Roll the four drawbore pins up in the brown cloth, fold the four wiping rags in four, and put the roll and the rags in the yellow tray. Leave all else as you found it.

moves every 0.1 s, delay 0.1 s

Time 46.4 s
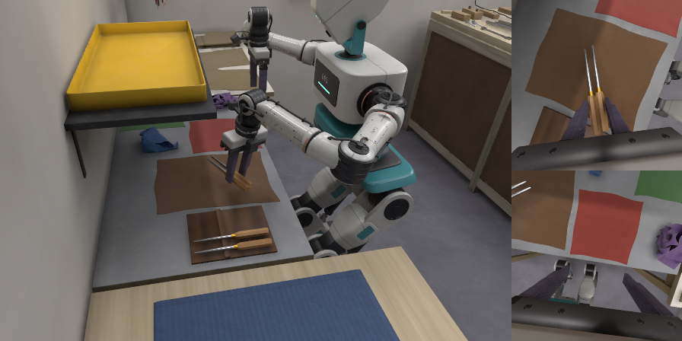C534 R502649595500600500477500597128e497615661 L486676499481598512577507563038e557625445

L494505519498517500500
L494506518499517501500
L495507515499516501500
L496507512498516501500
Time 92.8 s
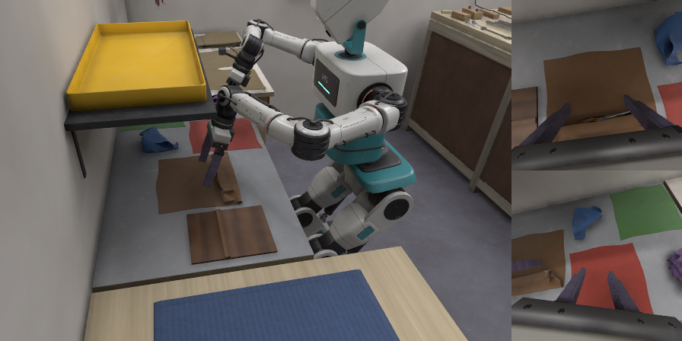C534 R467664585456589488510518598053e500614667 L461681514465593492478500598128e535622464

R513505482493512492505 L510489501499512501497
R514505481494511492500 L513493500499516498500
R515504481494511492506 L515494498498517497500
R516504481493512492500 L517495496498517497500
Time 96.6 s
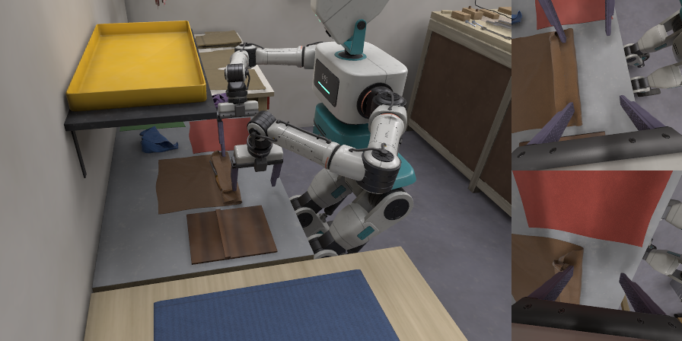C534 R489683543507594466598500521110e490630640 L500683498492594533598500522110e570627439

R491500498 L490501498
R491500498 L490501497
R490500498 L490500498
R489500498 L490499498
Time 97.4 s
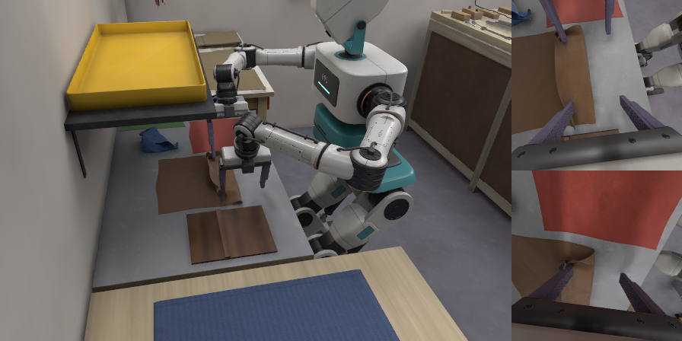C534 R481683542508594466598500521110e490630637 L492683497493594533598500521110e563628442

R490501498 L490501498
R490501498 L491501498
R490502498 L491502498
R490502498 L491502498
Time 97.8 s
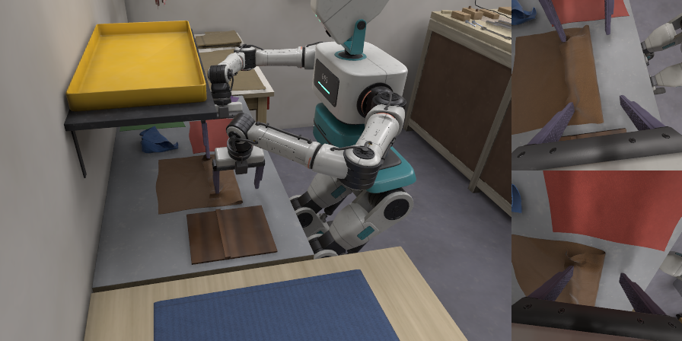C534 R476683541508594467598500521110e490630635 L487683496493594534598500521110e560628443

R492502498 L493502498
R495501498 L495501499
L497500499
hold
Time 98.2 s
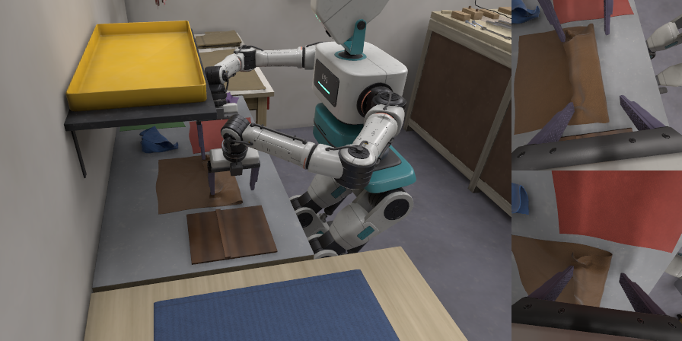C534 R472684540508594466598500521110e490630634 L484684495493594533598500521110e558628444

hold
hold
R497500498 L497500501
R495500496 L494500503
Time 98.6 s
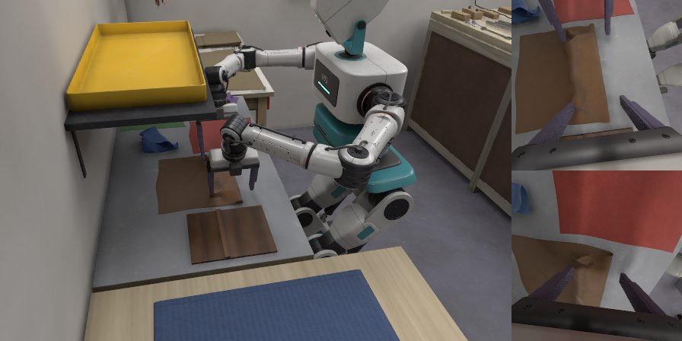C534 R472684540507594466598500521110e490630634 L483684495493594533598500521110e558628444

R495501494 L492501506
R496501493 L492501508
R498503492 L495503509e493497504
R500504491 L497504509
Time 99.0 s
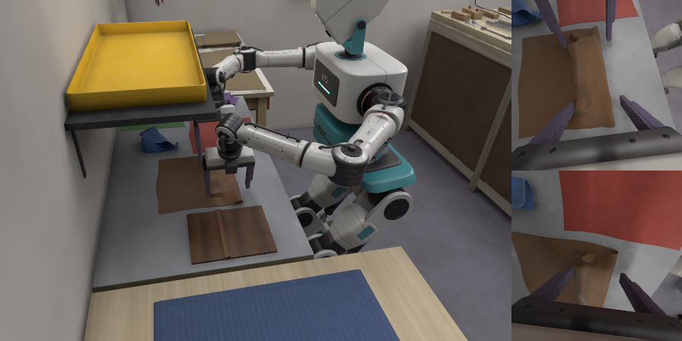C534 R470684537508594466598500521110e490630631 L480684498493594533598500521110e554628446

R502506491 L498505510
R503507491 L498507510
R502507493 L498506508
R501505495 L499504506
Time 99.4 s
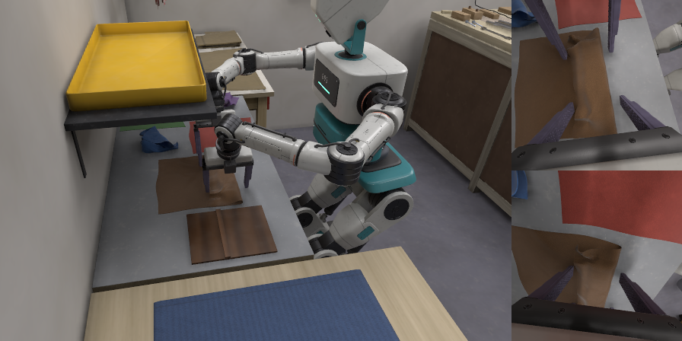C534 R471687533508594467598500521110e490631627 L479687502493594533598500521110e552628448

R500503497 L500503503
hold
L500500500
hold
R500500500500500500496 L500499500500500500496
R501500500 L501500500
R502500500 L502500500
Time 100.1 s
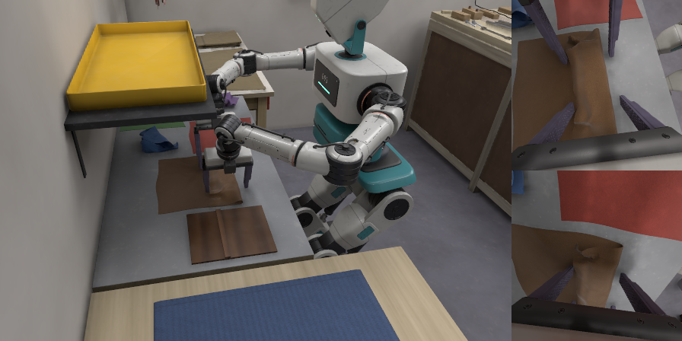C534 R471688532507594466598500521110e490632626 L479688503493594533598500521110e552629448

R502500501 L502500500
R502500501500500500496 L502500501500500500496
R502500500 L502500501
R502500500500500500496 L501500500500500500496
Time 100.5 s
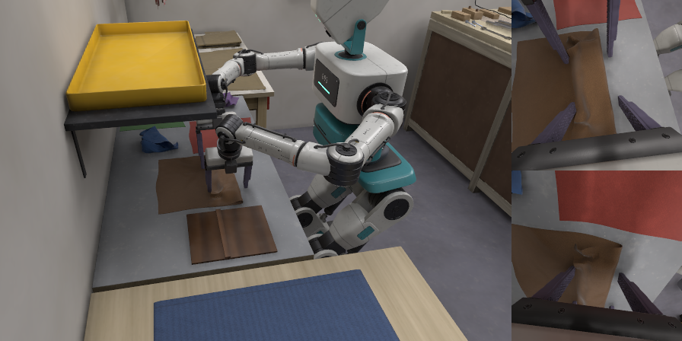C534 R472688532507594466598500521103e490632626 L480688503493594533598500521102e552629448

L501500500
R500500500500500500496 L501500500500500500496
L500500500
R500500500500500500496 L500500500500500500496
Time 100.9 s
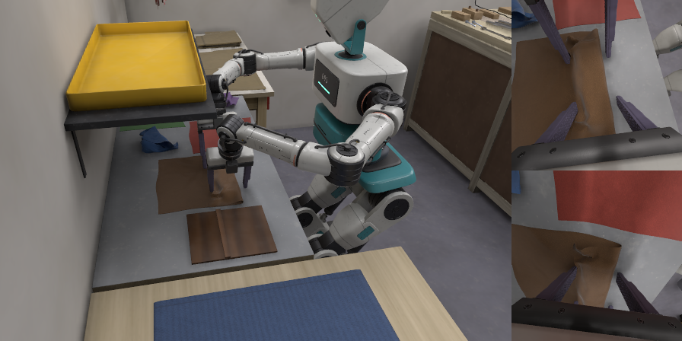C534 R472688532507594466598500521095e490632626 L480688503493594533598500521094e553629448

hold
R501500500500500500496 L500500500500500500496
L500500500
R500500500500500500496 L500500500500500500496
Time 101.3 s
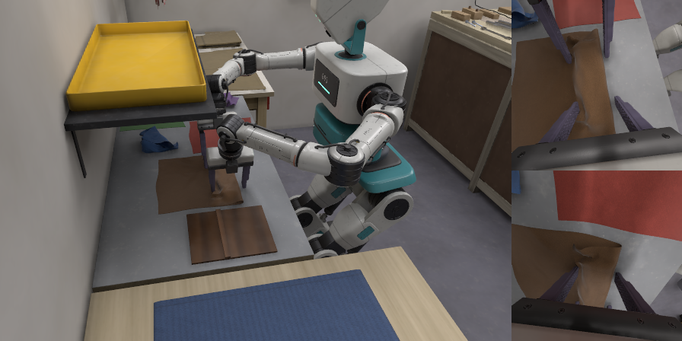C534 R472688532507594466598500521087e490632626 L480688503492594533598500521086e553629448

hold
R500500500500500500496 L500500500500500500496
hold
R500500500500500500496 L500500500500500500496
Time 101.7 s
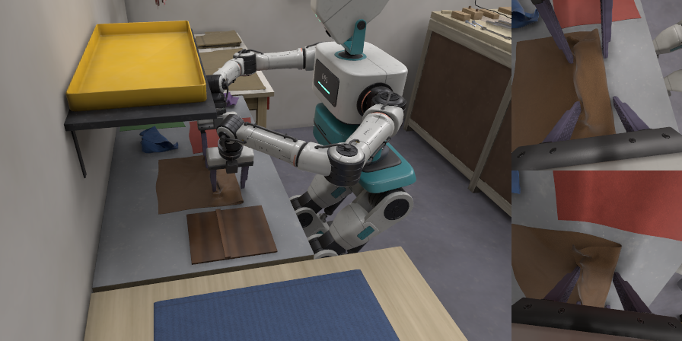C534 R473688532507594466598500521079e490632626 L480688503492594533598500521078e553629448

hold
R500500500500500500496 L500500500500500500496
hold
R500500500500500500497
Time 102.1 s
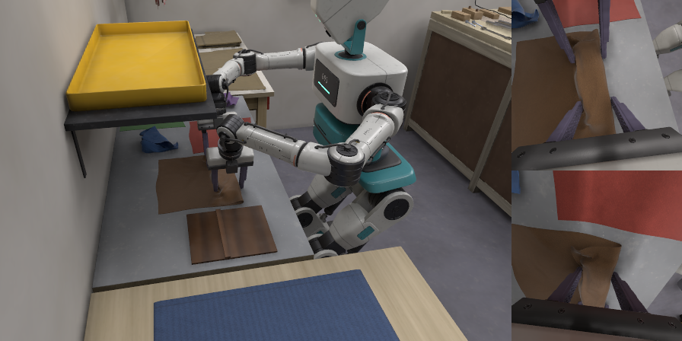C534 R473688532507594466598500521071e490632626 L480688503492594533598500521070e553629448

hold
R500500500500500500496 L500500500500500500496
hold
L500500500500500500497
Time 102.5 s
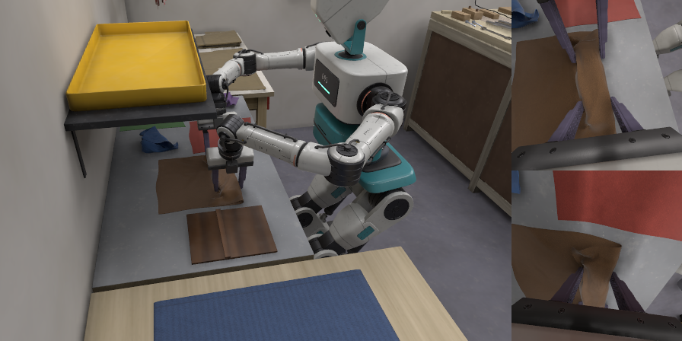C534 R473688532507594466598500521064e490632626 L480688503492594533598500521066e553629448

hold
R500500500500500500496 L500500500500500500496
hold
R500500500500500500496 L501500500500500499497
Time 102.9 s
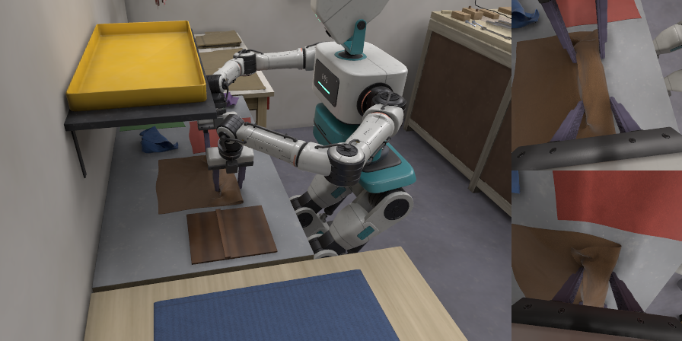C534 R473688532508594466598500521061e490632626 L480688503492594533598500522061e553629448

hold
R499500500
R499500500500500500506 L500500500500500500496
hold
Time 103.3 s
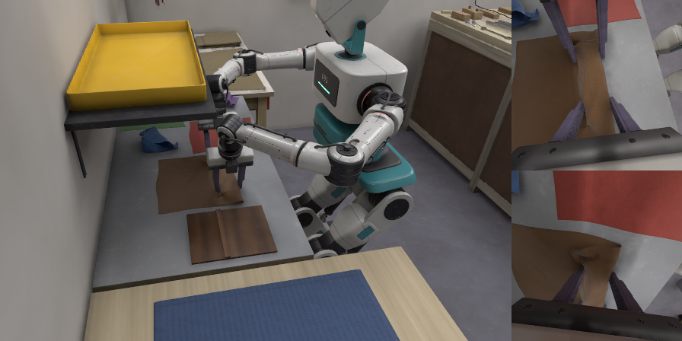C534 R473688532508594466598500522060e490632626 L480688503493594533598500522060e552629448

hold
hold
L501501500500501500506
hold
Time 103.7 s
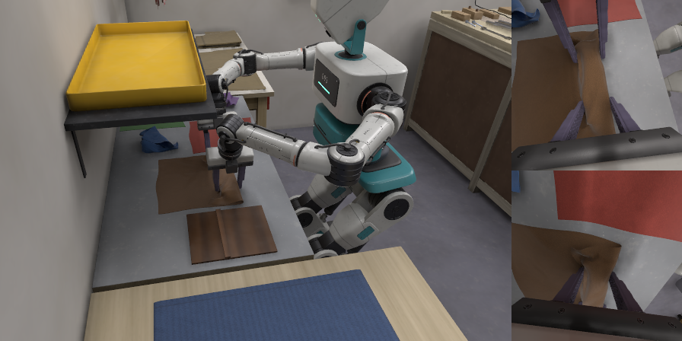C534 R473688532508594467598499522060e490632626 L480688503492594533598500522060e553629448

hold
hold
hold
hold
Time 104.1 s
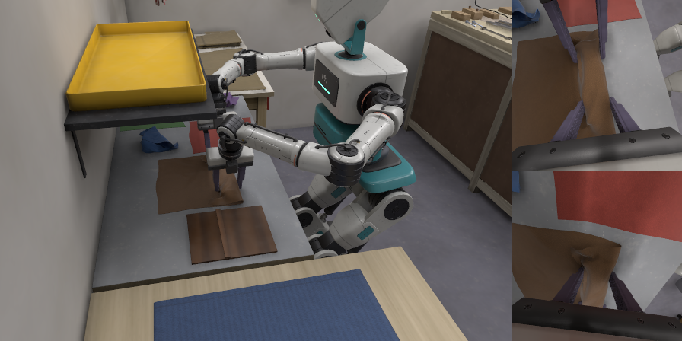C534 R473688532508594467597499522060e490632626 L480688503492594533598500522060e553629447

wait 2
R504499501 L506499502
R510497503 L512498503
R515497503 L517497504
R519497504500501500506 L521498504
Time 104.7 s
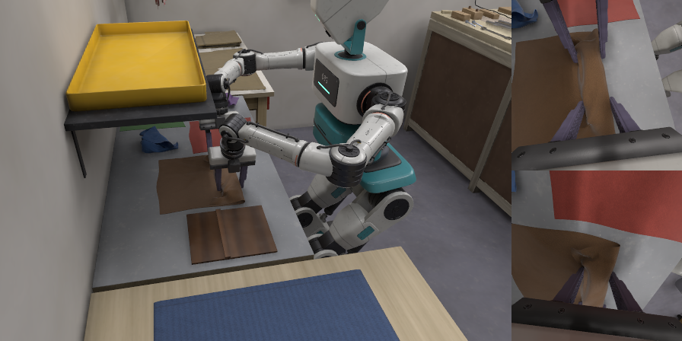C534 R475688533508594467597499522060e490632628 L482687504492594533598501522060e554629447

R521499505 L523499505
R521500505500501500506 L523500505
R521500505e500496509 L523500505
R521500505500501500506 L523500505
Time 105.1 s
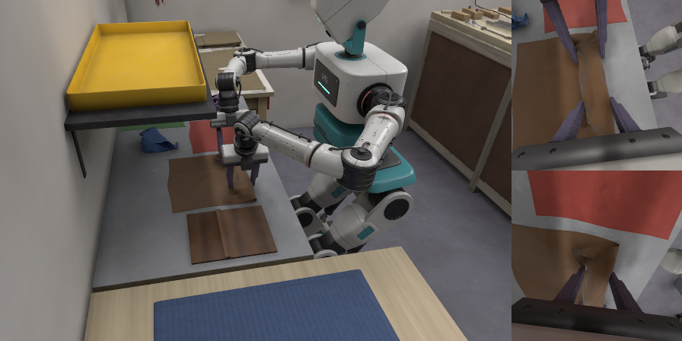C534 R484687535508594466598500522058e490632631 L491687505491594533597501522060e560629443

R522500505 L523501505
R521501505500501500506 L523501505
R521501505 L523501505
R520502505 L522502505e511497496
